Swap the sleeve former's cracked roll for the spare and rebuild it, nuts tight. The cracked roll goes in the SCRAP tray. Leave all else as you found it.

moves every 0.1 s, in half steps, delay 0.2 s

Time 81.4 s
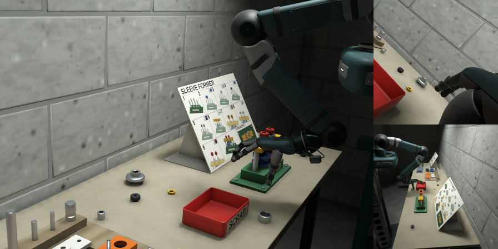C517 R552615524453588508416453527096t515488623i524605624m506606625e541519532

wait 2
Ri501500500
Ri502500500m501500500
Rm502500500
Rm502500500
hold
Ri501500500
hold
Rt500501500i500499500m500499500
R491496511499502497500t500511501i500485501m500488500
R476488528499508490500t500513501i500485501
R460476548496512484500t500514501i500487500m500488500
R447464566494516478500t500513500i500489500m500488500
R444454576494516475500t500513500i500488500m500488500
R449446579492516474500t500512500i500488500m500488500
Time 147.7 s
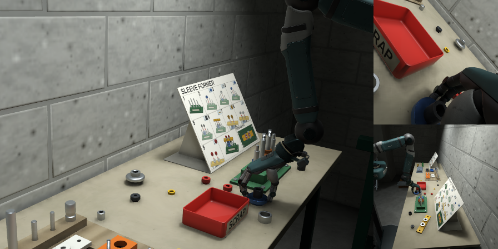C517 R558634523500600500403500526050t516515624i524579625m506580625e571495523

R500500500t501520497i498489499m500489498
R500502500t500507499i499496499m500496499
Rt500499500i500501500m500501500
R500498500t500497500i500503500m500503500
R502484501t500496500i500505500m500505500
R502464501t500489500i500511500m500511500
R500438500t500491500i500508500m500507500
R501416503t499495500i500504500
R501402510500504500500t499500500
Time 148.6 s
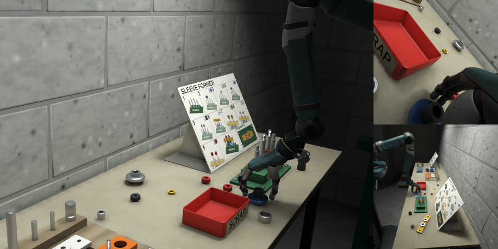C517 R558629523500600500403500526068t516506625i524589626m506589625e574487522

R502398520500506500500i500499500
R501402533500510500500
R499410548500514500500
R497428561500516500500
R494446566501516498500
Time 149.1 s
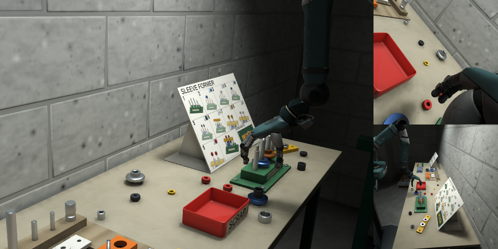C517 R558607527500600500405500530072t515504625i524590625m506590625e589466521

R498462562501516498500
R505472559500516500500
R520476568500520500500
R533476582500524500500
R548482591500528500500
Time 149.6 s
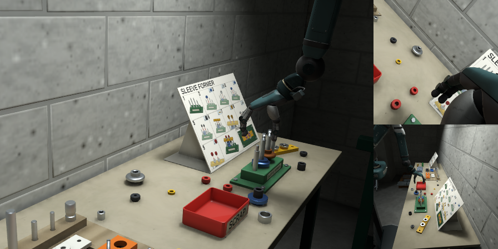C517 R557592543500600500411500545071t515504625i524590625m506590625e605454525

R556490594501530498500
R556496594501528498500
R548500591503526499500
R536512577502522501500
R525524559500516500500
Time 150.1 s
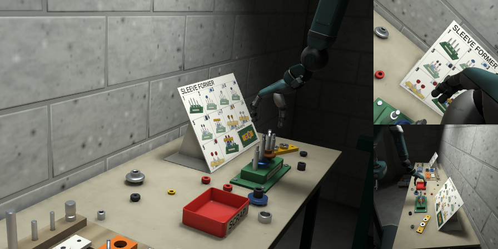C517 R569589566500600499424500566071t515504625i524590625m506590625e614452534

R516542535501508498500
R508552518
R505550508
R502540504
R502522501
